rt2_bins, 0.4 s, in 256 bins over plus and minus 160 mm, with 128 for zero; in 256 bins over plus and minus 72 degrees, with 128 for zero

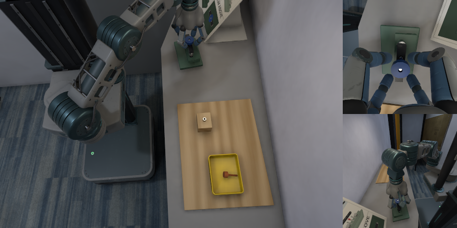R -164 483 99, 1 0 -100, 57 82 0, 48, tips 0 -33 158, 33 0 157, 0 33 157, -33 0 157. Base. Camera 484 412 810, -41 -3 -91, 6 100 -6

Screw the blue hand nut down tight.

0 128 128 128 128 128 208 179 128 128 128 128 128 128 128 128 128 128 128 128 128 128 128
